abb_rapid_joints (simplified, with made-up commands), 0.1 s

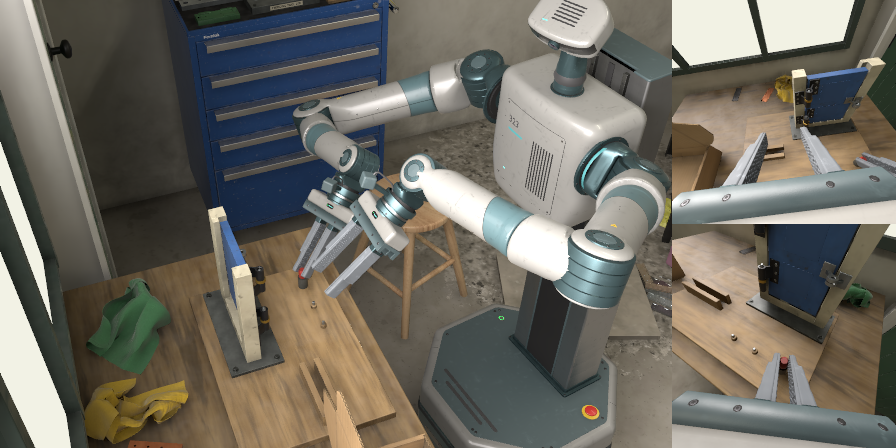R joints 65 36 -66 127 -142 89 62, 638 -97 66, 66 21 -72, 30 -95 0, 15. L joints 113 35 -99 118 -118 75 82, 685 107 243, 72 -10 -69, -14 -99 0, 61. Torso joints 634. Base. Camera 1151 1019 1274, -35 -66 -66, -88 48 -1
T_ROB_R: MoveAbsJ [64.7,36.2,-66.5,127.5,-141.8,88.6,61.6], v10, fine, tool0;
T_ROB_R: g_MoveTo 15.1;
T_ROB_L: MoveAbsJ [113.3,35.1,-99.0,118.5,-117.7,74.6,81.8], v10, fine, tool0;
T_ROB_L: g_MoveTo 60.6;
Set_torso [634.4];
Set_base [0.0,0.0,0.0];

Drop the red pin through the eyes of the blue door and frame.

T_ROB_R: MoveAbsJ [65.4,36.0,-66.1,127.7,-141.0,89.2,61.7], v30, fine, tool0;
T_ROB_R: g_MoveTo 0.3;
Set_base [-0.1,0.0,0.0];
